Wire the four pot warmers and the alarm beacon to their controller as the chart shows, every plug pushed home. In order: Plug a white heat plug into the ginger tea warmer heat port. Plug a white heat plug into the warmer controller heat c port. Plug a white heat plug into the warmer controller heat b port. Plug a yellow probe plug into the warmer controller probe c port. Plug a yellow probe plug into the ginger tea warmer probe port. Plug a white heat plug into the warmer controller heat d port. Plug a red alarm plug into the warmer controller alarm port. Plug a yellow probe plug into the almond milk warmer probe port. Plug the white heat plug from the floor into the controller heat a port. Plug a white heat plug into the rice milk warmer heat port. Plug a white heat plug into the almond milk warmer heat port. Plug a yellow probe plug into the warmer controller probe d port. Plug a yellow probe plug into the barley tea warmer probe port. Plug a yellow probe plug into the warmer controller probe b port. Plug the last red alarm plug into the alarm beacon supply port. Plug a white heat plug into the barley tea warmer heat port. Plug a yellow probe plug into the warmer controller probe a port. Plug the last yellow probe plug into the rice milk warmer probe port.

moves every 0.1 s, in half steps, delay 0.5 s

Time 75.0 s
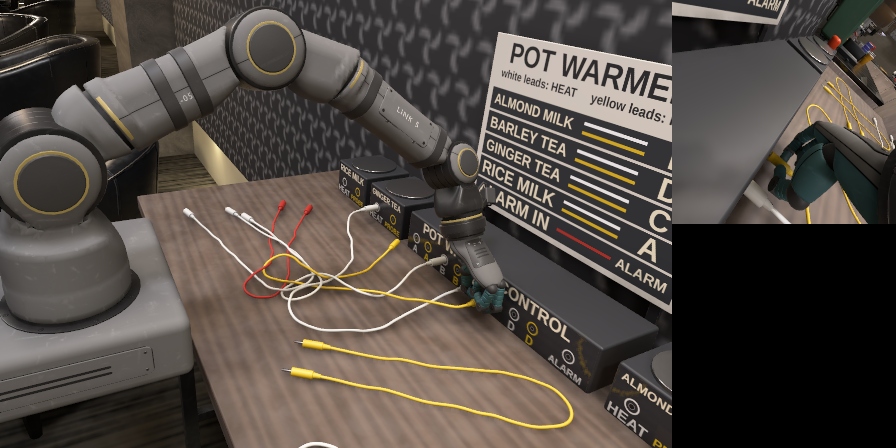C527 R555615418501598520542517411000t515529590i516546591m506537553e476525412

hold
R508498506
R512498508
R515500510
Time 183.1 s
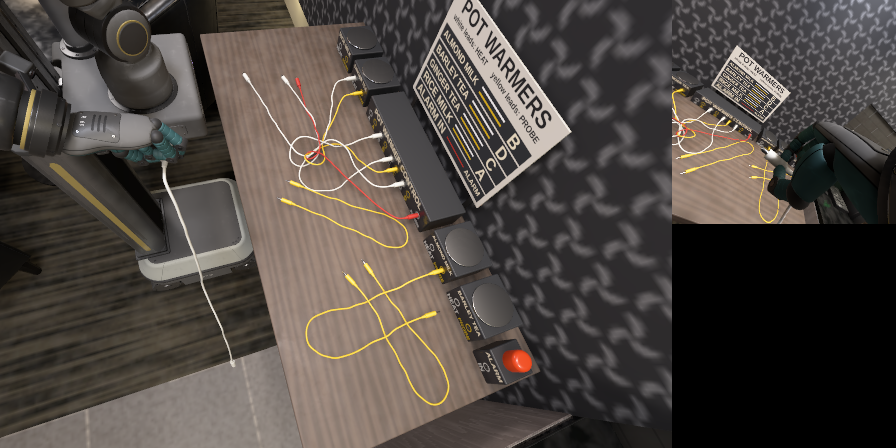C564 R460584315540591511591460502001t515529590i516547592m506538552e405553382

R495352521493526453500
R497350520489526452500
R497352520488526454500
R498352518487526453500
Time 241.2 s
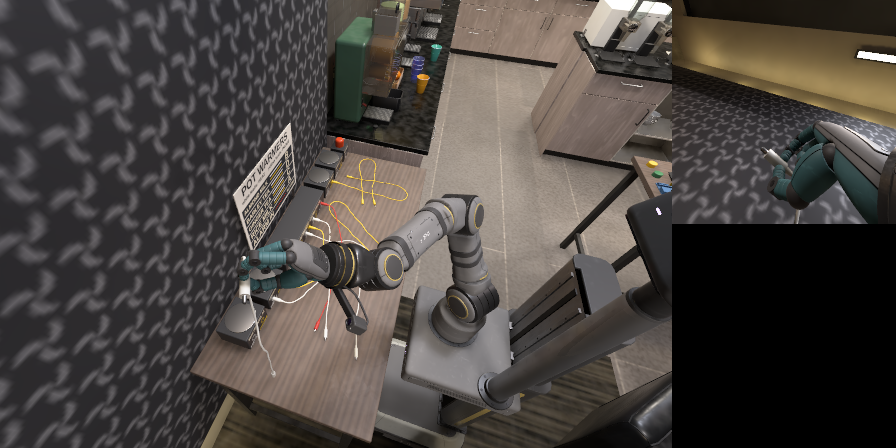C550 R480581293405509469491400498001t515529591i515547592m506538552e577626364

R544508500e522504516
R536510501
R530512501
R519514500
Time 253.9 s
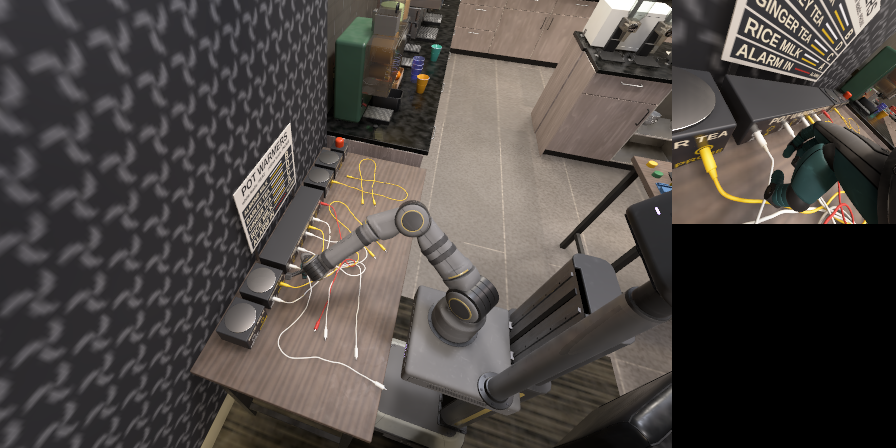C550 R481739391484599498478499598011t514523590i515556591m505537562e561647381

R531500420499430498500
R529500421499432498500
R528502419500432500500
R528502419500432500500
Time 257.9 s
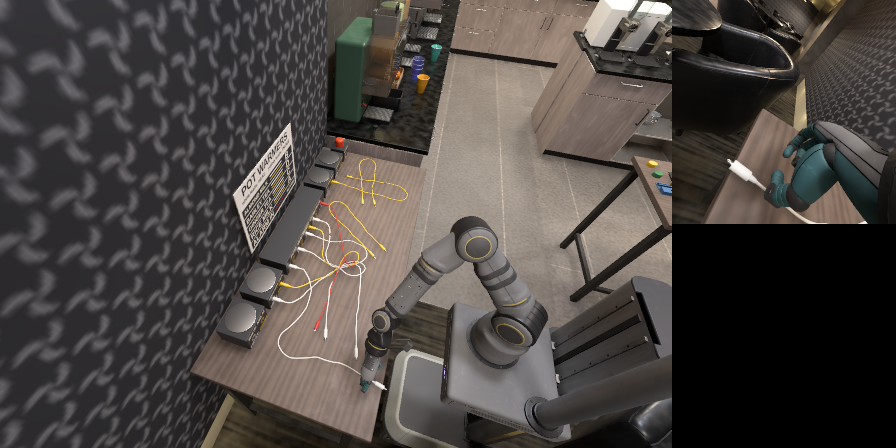C550 R534746306509599494444500417011t514523590i515556591m505537562e585639355

R511536501
R503524501
R500516500
hold
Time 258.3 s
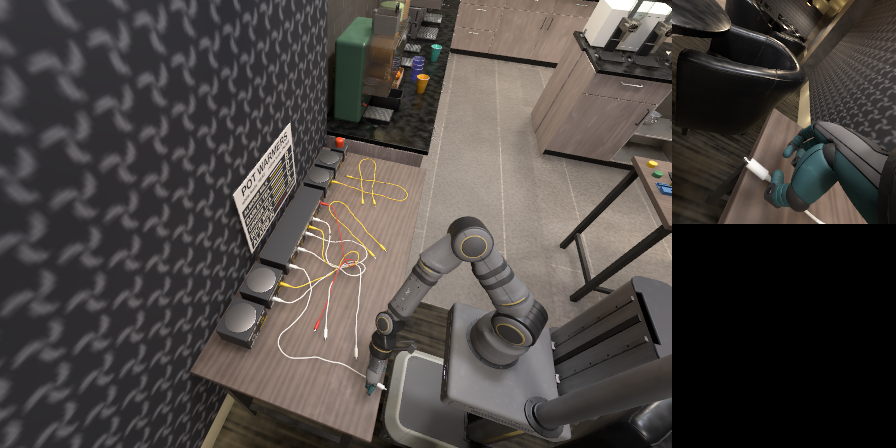C550 R539753305509599494449500414011t514523590i515556591m505537562e583643358

hold
hold
Rt500505500i500495500
hold
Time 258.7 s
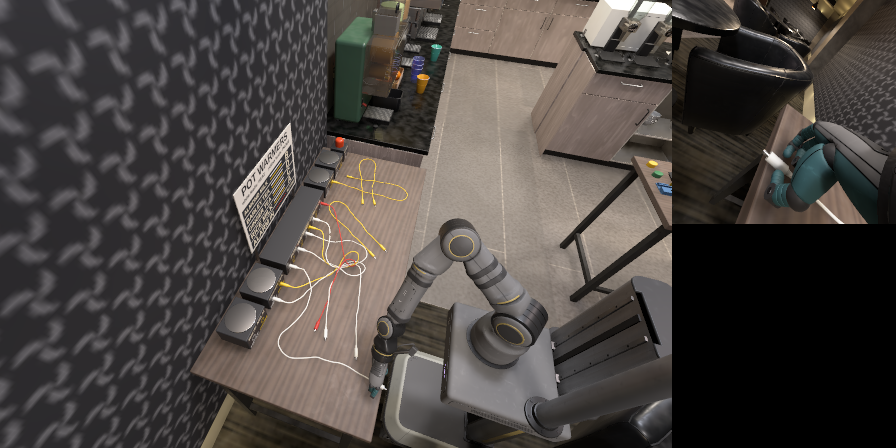C550 R541758305509599494450500413011t514523590i515556591m505537562e581648361

hold
Ri501495500
Ri501495500
Rt500501500i500495500
Rt501498500i500499500
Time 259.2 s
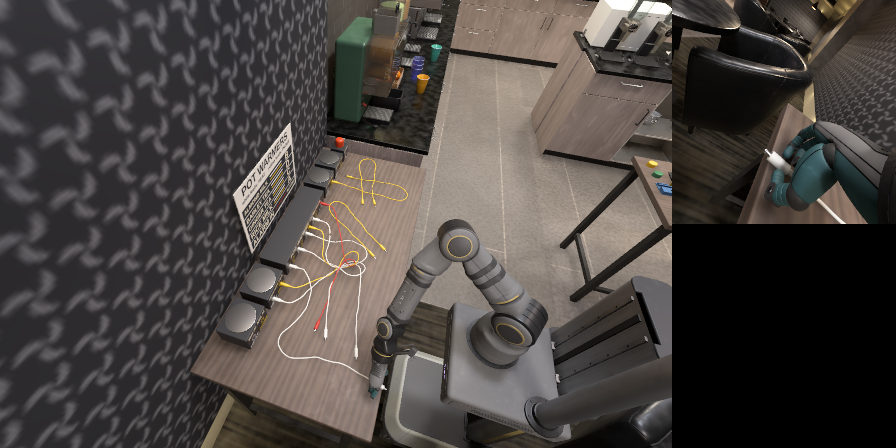C550 R541758305509599494450500413006t514526590i515553592m505537562e581648361

Rt501501499i500498498m500500499
R501500502t501504498i501496497m500500497
Rt500505497
Rt500506498i501495498m500500497
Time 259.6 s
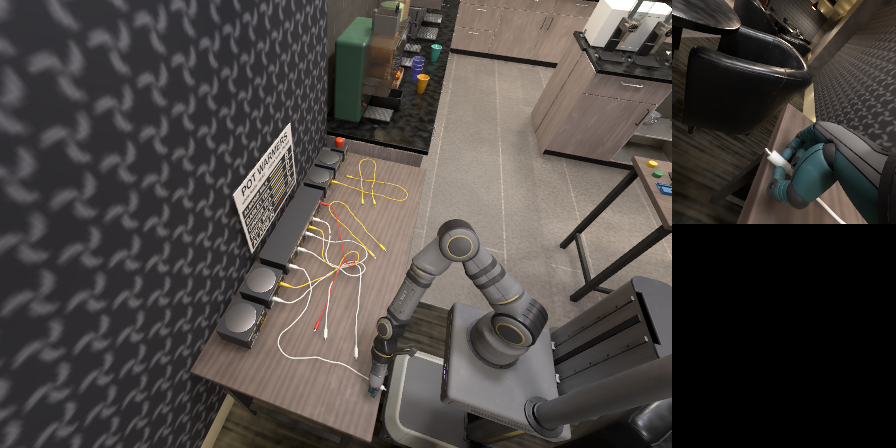C550 R541758305509599494450500413003t514527590i515549592m505537562e581648361

Ri501495498m500500497
hold
Rt501506498i501494498m500500497
hold
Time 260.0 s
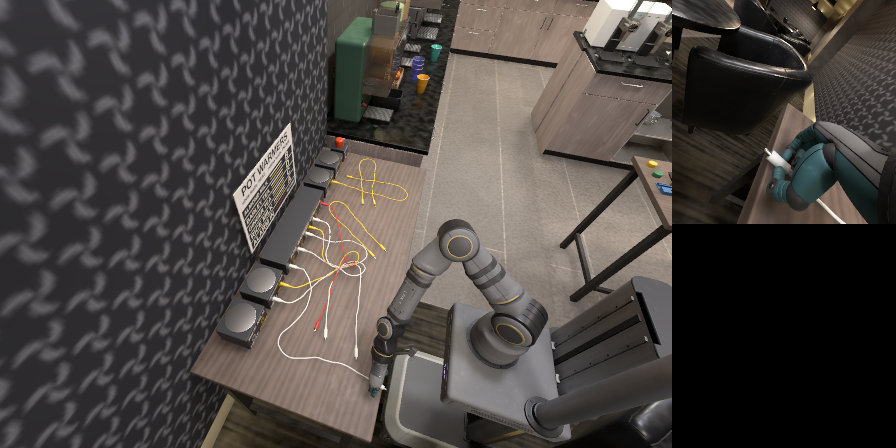C550 R541758305509599494450500413003t515527590i516548591m505537560e581648361

Rm500500498
R501496502t501510495i501491495m500500498
R501488502t502516492i503486491m500501498
R496472501t502516491i503485490
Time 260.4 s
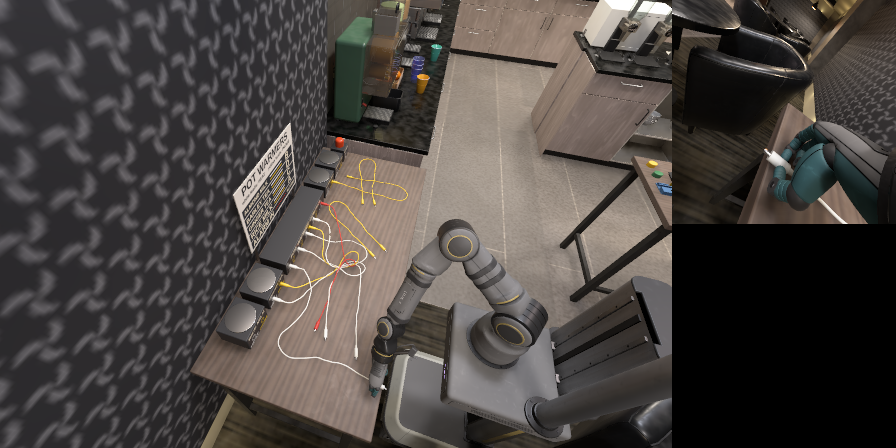C550 R541758305509599494450500413002t514528590i516548591m505537556e581648361

R491452503500502500500t502516491
R482444504500516500500
R477446506500542500500
R471456507500562500500i503484490m500500499
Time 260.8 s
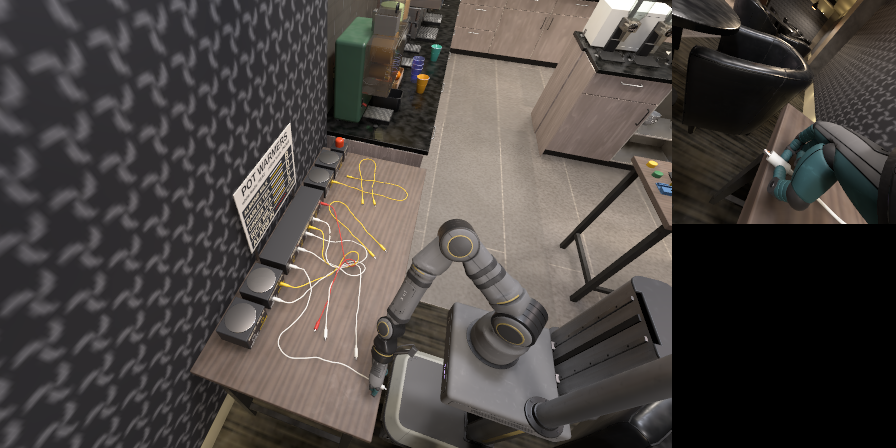C550 R541757305509599494450500413001t514529590i515547591m505537554e581647361

R471466507500572500500
R470474506500574500500e526526559
R468476504500574500500e514538556
R467478502501574502500e501540540
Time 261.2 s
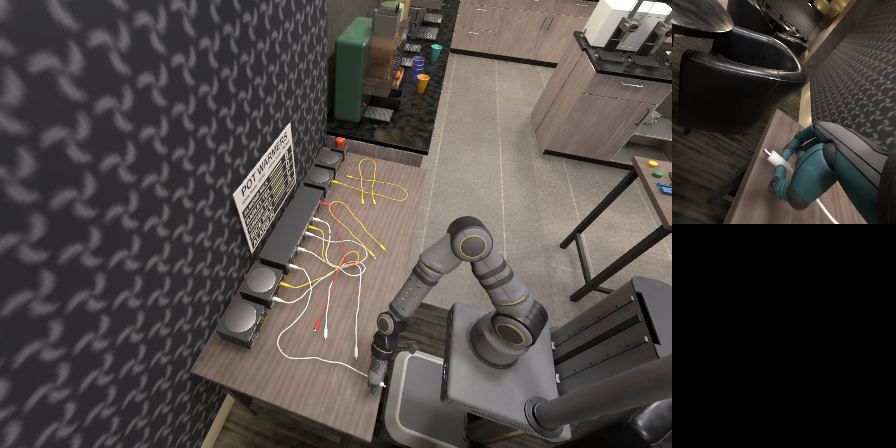C550 R537748306508599493437500423001t514529590i516547591m505538553e586639357

R467482502500574500500e487536523
R469484502500574500500e472526503
R468486500501574502500e461518485
R470490499501574502500
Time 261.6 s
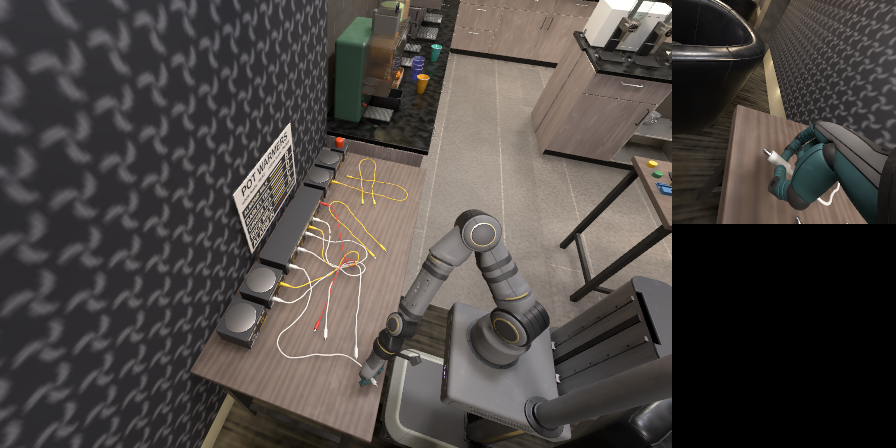C550 R531743306505599490408500460001t514529590i515547592m505538552e591642366

R470492497501574502500
R472494497502574499500
R473496496502574499500
R475498495502574499500
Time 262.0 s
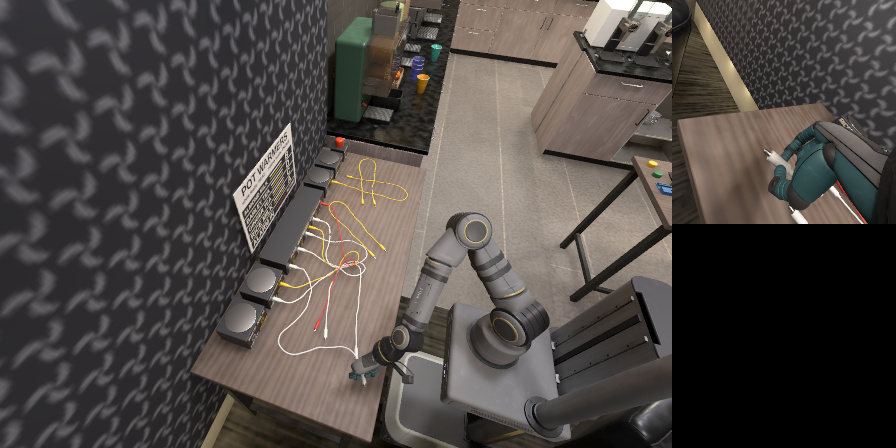C550 R526740307500599489400501501001t514529590i515547592m505538552e587648367

R475500494503574501500e446528444
R477502493503574501500e448534445
R479504492500574500500e454536444
R480506492500574500500e458540442
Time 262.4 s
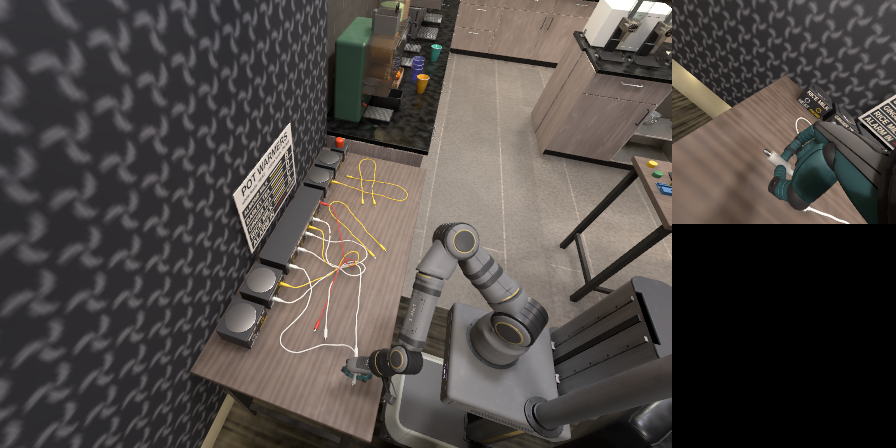C550 R520739306495599490415501552001t514529590i515547592m505538552e578650360

R484508490500574500500e462542443
R488512489502574499500e466544442
R494516487502572499500e471546444
R502522487500572500500e476544447
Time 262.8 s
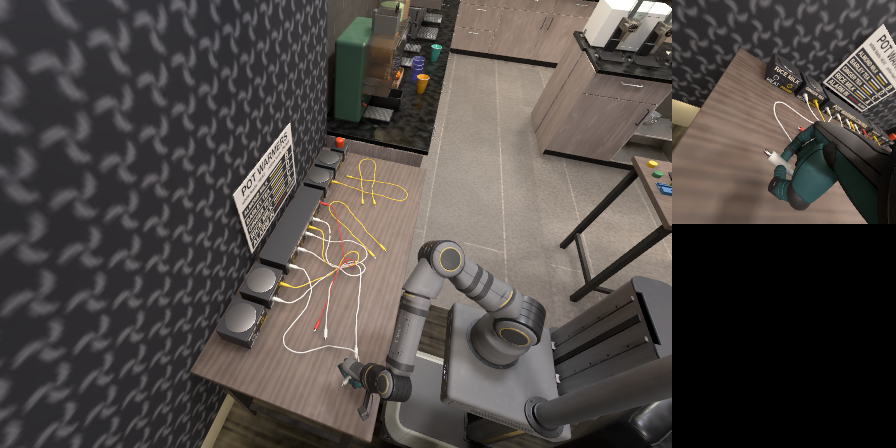C550 R516739305491599494444500583001t514529590i515547592m505538552e568656349

R512528485501568502500e484528444
R519528487501558502500e491510446
R522522489500542500500e496500457
R516514492500524500500e499496473
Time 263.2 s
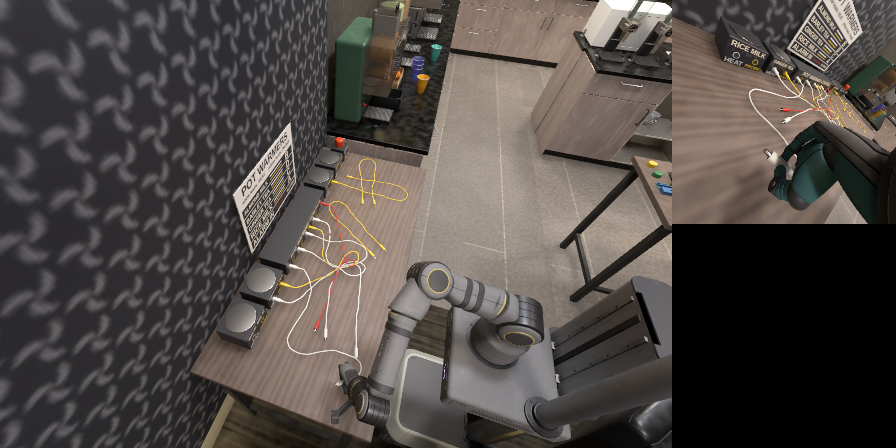C550 R513742302490600499494500600001t514529590i515547592m505538552e562664339

R509506497500510500500
hold
hold
hold
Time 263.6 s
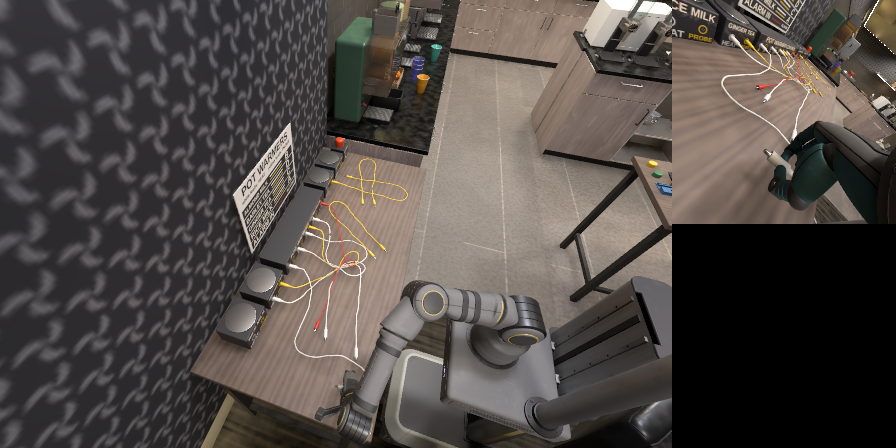C550 R517747300490599503529500596001t514529590i515547592m505538552e560668329

B507498500
B518496500
B531493500
B543490500
B552488500
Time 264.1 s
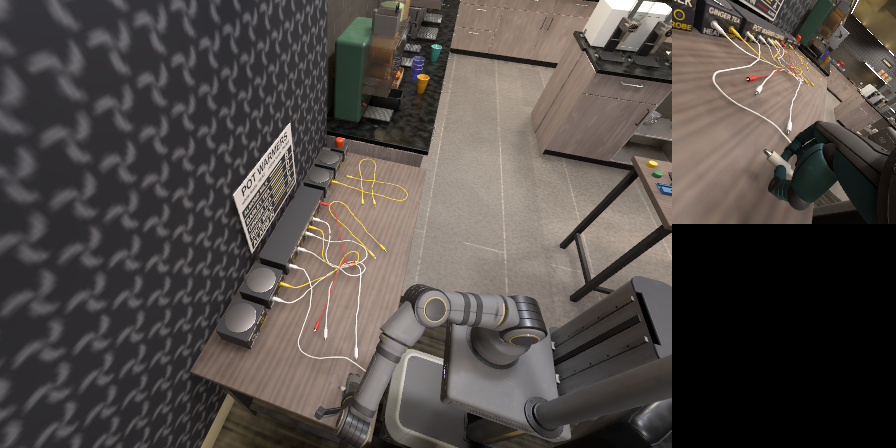C550 R517748299490599504531500595001t514529590i515547592m505538552e560667328

B558487500
B561486500
B561485500
B558486500
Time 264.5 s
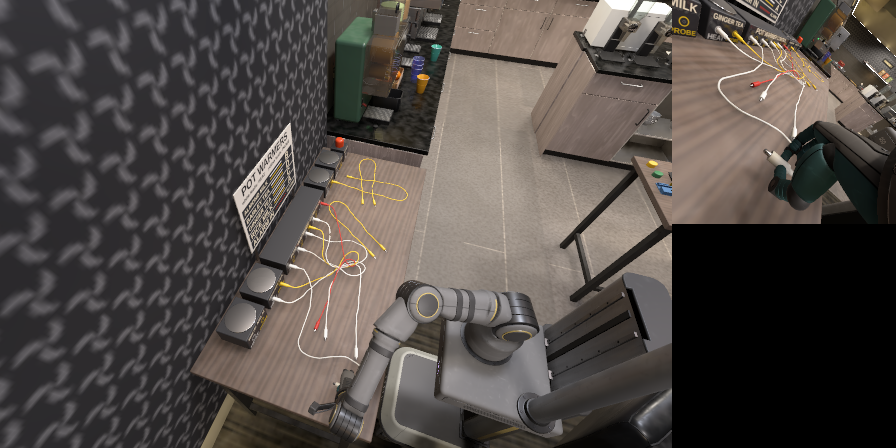C550 R507747306490599504531500595001t514529590i515547592m505538552e549667334

B553488500
B544490500
B533492499
R504498501 B521495499
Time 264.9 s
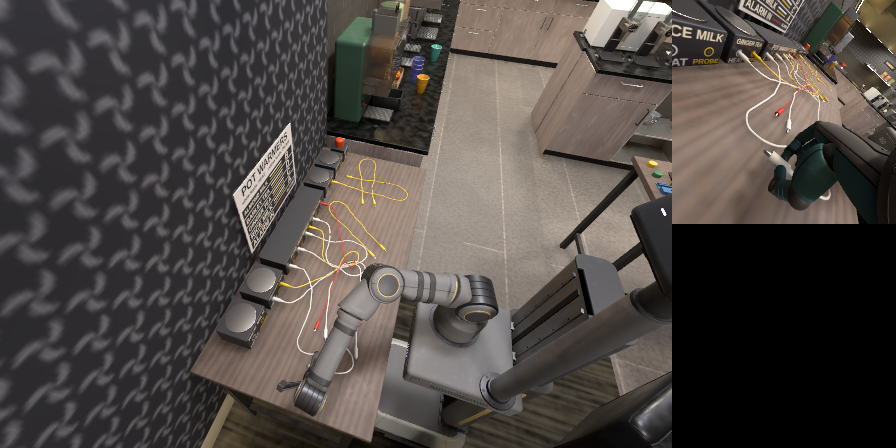C550 R484748320490599504531500595001t514529590i515547592m505538552e526667348

hold
hold
hold
hold
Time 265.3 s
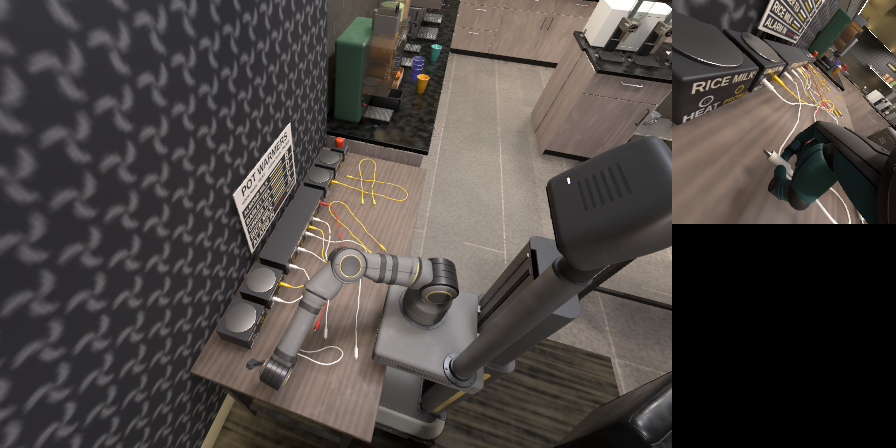C550 R468748329490599503531500595001t514529590i515547592m505538552e509667358

hold
hold
R499500503
R487504506499502498500t504516492i504484489
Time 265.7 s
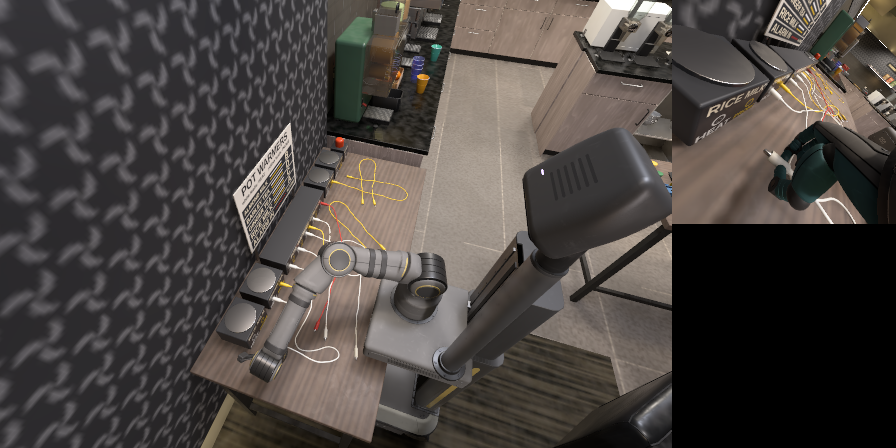C550 R465748331490599504531500595001t514529590i515547592m505538552e508667360

R472512511499504496500
R453518516497512491500
R442518521494516489500
R446514520494514489500
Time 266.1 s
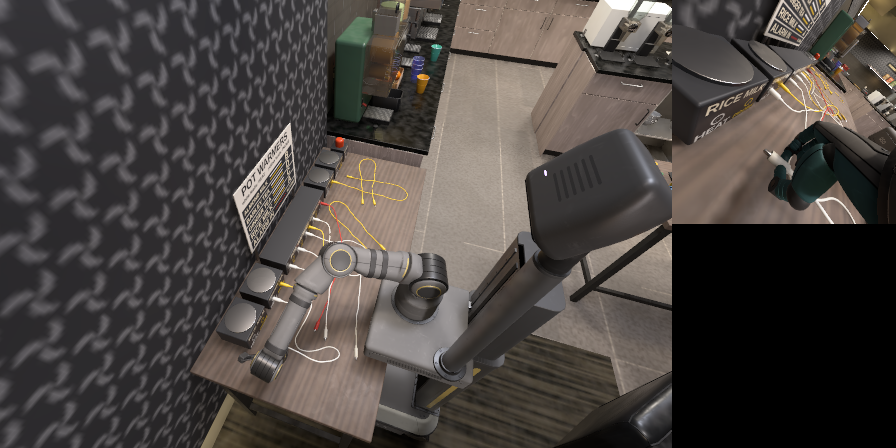C550 R465748331490599504531500595001t514529590i515547592m505538552e508667360

R453508518496510493500
R468504513
R480500509
R487498506
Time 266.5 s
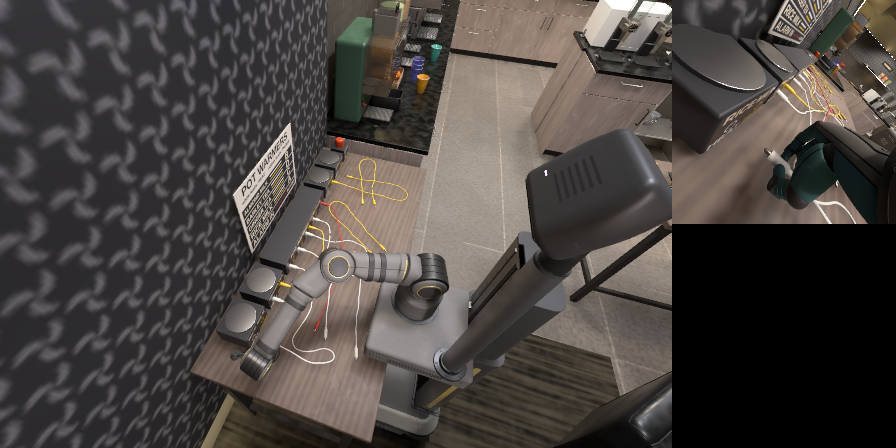C550 R458751333495600502537500593001t516529590i515547592m505538552e506674356

R491498505
R494500502
R494498502
hold
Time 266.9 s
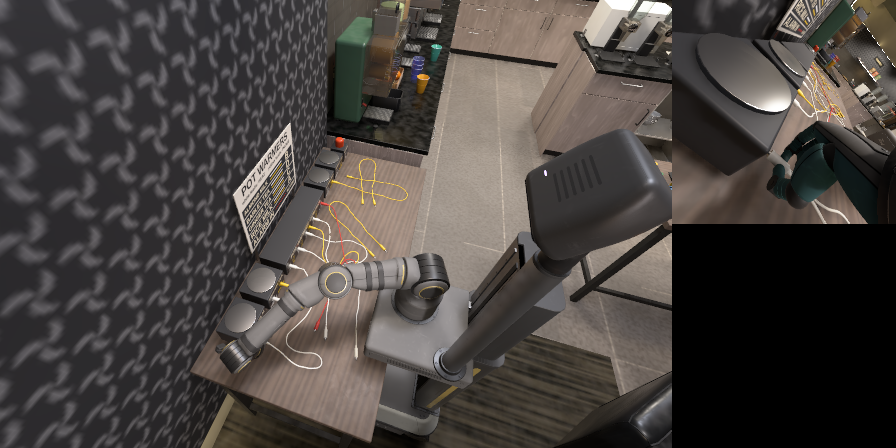C550 R451752336499600500541500591001t516529590i515547592m505538552e506680351

Rt501516491
hold
hold
R494500502
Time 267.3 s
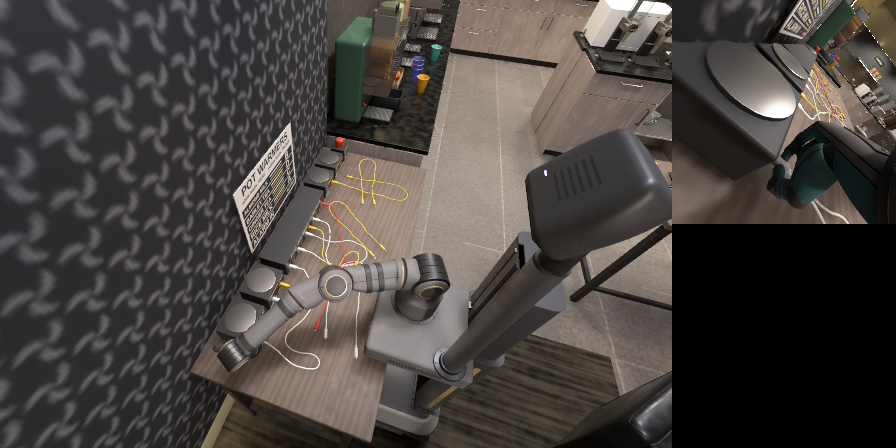C550 R450752336499600501541500591001t516529590i515547592m505538552e506682350

R489500504
R485500505
R483498506
R481500506
